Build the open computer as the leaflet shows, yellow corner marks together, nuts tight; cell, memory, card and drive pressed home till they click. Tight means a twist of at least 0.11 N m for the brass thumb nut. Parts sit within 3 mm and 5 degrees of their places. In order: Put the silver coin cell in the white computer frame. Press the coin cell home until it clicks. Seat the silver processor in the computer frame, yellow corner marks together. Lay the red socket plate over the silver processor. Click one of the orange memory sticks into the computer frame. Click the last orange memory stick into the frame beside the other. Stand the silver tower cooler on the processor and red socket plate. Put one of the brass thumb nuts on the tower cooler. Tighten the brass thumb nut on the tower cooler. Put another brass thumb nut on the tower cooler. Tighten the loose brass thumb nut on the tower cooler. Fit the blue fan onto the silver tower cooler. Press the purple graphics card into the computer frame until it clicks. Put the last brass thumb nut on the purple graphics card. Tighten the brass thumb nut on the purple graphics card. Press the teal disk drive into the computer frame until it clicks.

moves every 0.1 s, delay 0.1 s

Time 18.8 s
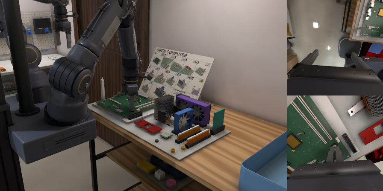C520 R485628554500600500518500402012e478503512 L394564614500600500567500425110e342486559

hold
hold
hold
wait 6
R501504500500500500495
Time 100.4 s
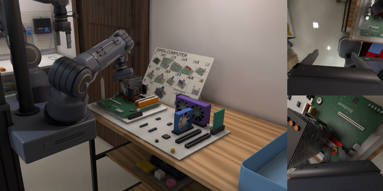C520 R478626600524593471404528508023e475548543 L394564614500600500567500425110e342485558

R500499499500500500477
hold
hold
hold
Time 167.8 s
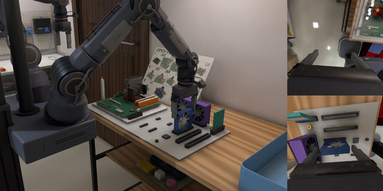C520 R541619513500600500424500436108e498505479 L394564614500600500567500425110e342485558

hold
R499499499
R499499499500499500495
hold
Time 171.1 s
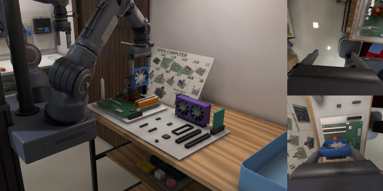C520 R494590581500600500424500435091e475501512 L394564614500600500567500425110e342486558

hold
hold
hold
hold
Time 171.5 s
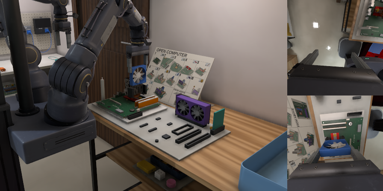C520 R492590584500600500424500435091e474502514 L394564614500600500567500425110e342486558

hold
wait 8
R500505499
R499510500501500501500
R499511500
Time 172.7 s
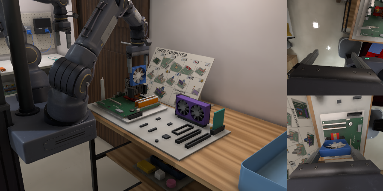C520 R492591584500600500424500435091e474502514 L394564614500600500567500425110e342486558

R499509500
R499505499
hold
R500499499
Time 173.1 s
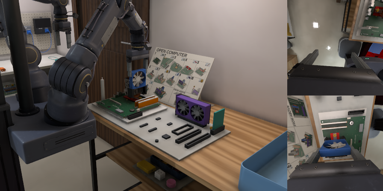C520 R492595585499600501424500435091e475503515 L394564614500600500567500425110e342486558

hold
R500500499
R500507499
R500514499
R500518498
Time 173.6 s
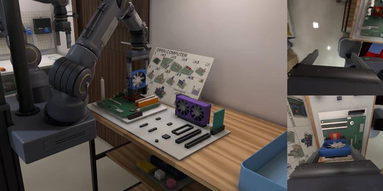C520 R492596585499600501424500435091e475504516 L394564614500600500567500425110e342486558

R500518498
R500514499
R500509499
R500504499
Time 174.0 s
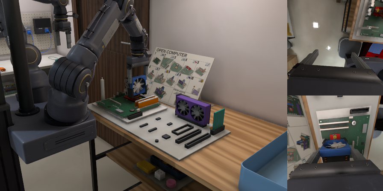C520 R492604585499600501424500435091e476507518 L394564614500600500567500425110e342486558

hold
R500500498
hold
R500500498500500500511
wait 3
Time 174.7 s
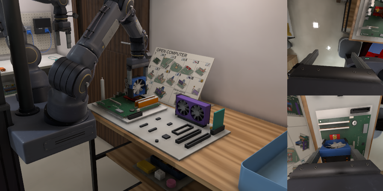C520 R492605585499600501424500435091e476507518 L394564614500600500567500425110e342486558

hold
hold
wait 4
R499499500
hold
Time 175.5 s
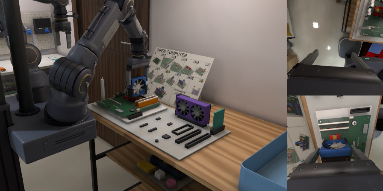C520 R492605585499600501424500435102e476507518 L394564614500600500567500425110e342486558

hold
hold
R500488499e502497495
R502477497500500500495
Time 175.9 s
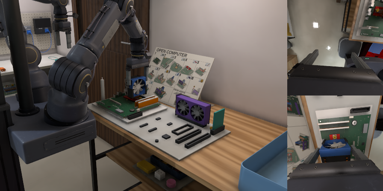C520 R492605585499600500424500435102e476507519 L394564614500600500567500425110e342486558

R512476490
R522482482
R532493474
R538502470500500500495
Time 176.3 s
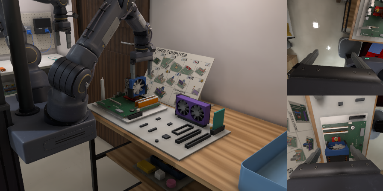C520 R499596580499600501424500435097e477504513 L394564614500600500567500425110e342486558

R540507469
R539507469500500500495
R539507469
R539506469500501499495
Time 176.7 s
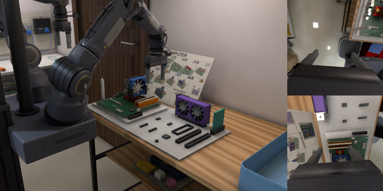C520 R516599567499600501424500435087e484504505 L394564614500600500567500425110e342486558

R539506470e518507485
R539507470500500500495
R540507468
R538507470500500500495
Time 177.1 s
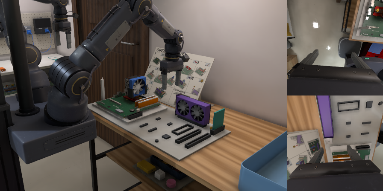C520 R534602553499600501424500435077e492506498 L394564614500600500567500425110e342486558

R537506471
R534506473500500499495
R527504478
R518503485500500500495
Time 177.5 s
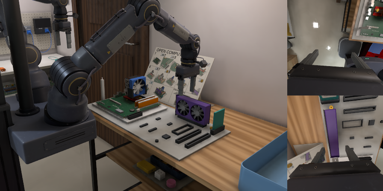C520 R549605541500600500424500435067e498510493 L394564614500600500567500425110e342486558

R509501493
R502500498500500500496
hold
hold
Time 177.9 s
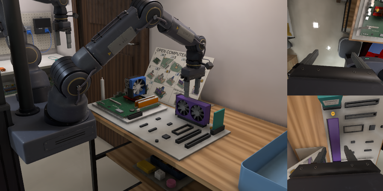C520 R553606539499600500424500435058e501512492 L394564614500600500567500425110e342486558

hold
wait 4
R499508500499500499500
R499516500
R499521500
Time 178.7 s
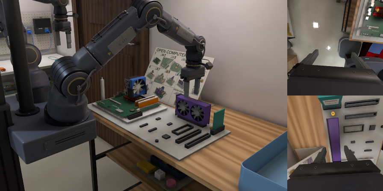C520 R553607539500600500424500435058e501513492 L394564614500600500567500425110e342486558

R500522499
R499518499
R499512499
R499506499
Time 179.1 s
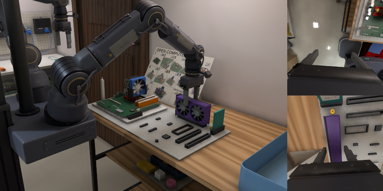C520 R553616539500600499424500435058e503517495 L394564614500600500567500425110e342486558

hold
R500499499
R500499499500500500460
R500499499500500500460
R499499499500500500460
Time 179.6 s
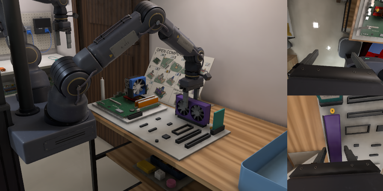C520 R553618539500600499424500435058e503517495 L394564614500600500567500425110e342486558

R499499500500500500460
R499499500500500500462
hold
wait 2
R499486500
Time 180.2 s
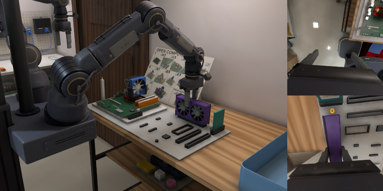C520 R553618539500600499424499435038e503518495 L394564614500600500567500425110e342486558

R497471501
R490458504501500499500
R480454507e483475491
R468459512e480475493
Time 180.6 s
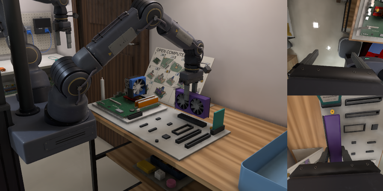C520 R551608540500600500424500435038e500512493 L394564614500600500567500425110e342486558

R459468516
R453475519
R453479519
R452479519
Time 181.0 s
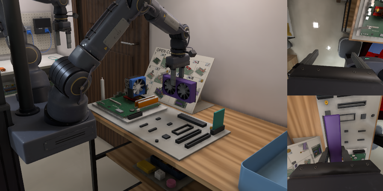C520 R535594546501600500424500435038e490501491 L394564614500600500567500425110e342486558

R452479519
R453479519
R453480519
R452479519
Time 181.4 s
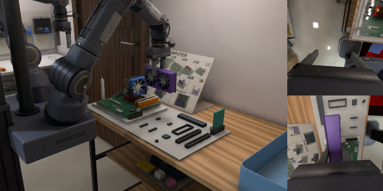C520 R514585555500600500424500435038e480495492 L394564614500600500567500425110e342486558

R453480518
R453479519
R452479519e486496507
R453479519e487497508
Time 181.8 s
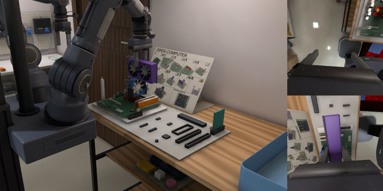C520 R493577564500600500424500435038e472491494 L394564614500600500567500425110e342486558

R452480519
R451485519
R453494518
R462515515
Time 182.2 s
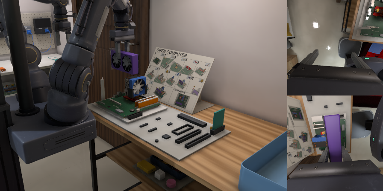C520 R472569573501600500424500435038e465489498 L394564614500600500567500425110e342486558

R475535509
R487548503
R496551500
R501552498
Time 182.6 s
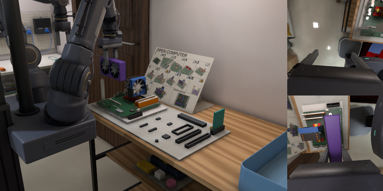C520 R459582578500600500424500435038e461492506 L394564614500600500567500425110e342486559

R501547498e507516522
R500538498
R500526498
R500511498
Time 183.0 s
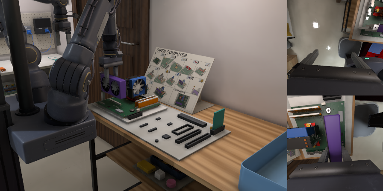C520 R459604578500600500424500435038e464498516 L394564614500600500567500425110e342485558

R500502498
hold
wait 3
R501498498
hold
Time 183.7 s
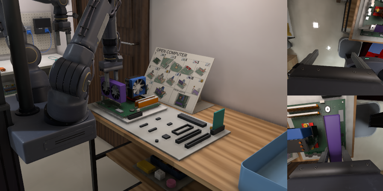C520 R459607578500600500424500435038e464499517 L394564614500600500567500425110e342485558

hold
hold
R500498499
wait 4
R500502498499500500500
R499505498
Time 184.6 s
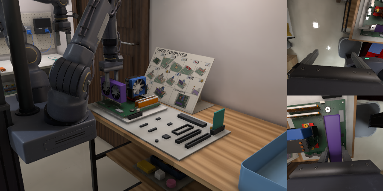C520 R460608578500600500424500435038e464500517 L394564614500600500567500425110e342485558

R500507499
R500506499
hold
hold
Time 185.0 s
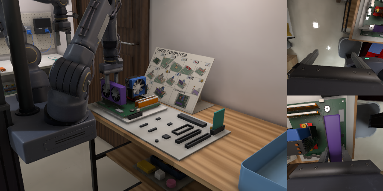C520 R459610578500600499424499435038e464501519 L394564614500600500567500425110e342485558

hold
R500498499500500500500
R500499499
R500502499
R500506498
